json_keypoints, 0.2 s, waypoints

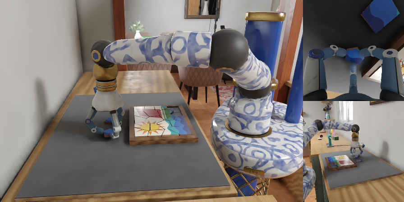R 355 -394 21, -1 -1 -100, -40 92 0, 36, tips 0 -27 132, 22 12 132, -23 12 132. Base. Camera 941 0 407, -85 -37 -37, -39 92 0
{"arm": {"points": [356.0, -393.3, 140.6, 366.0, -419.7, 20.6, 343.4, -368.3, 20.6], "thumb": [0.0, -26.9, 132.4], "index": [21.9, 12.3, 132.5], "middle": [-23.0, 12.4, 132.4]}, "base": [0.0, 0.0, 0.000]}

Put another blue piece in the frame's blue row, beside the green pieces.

{"arm": {"points": [352.6, -390.4, 157.4, 360.1, -409.8, 37.4, 342.6, -372.6, 37.4], "thumb": [0.0, -22.7, 130.3], "index": [14.2, 7.8, 128.2], "middle": [-15.1, 9.1, 128.1]}}
